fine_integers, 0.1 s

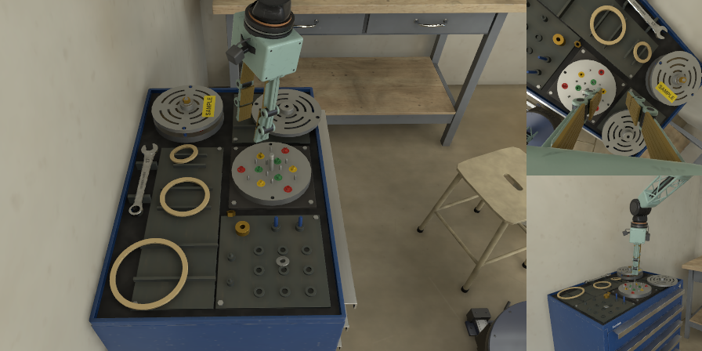R 1002 -280 111, 13 -4 -99, 52 -85 10, 63. Camera 991 469 763, -1 -67 -74, -100 1 0
100183,-27961,11143,29429,8406,1740,6266

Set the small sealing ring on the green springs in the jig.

103811,-27967,11060,29857,3689,2683,7978
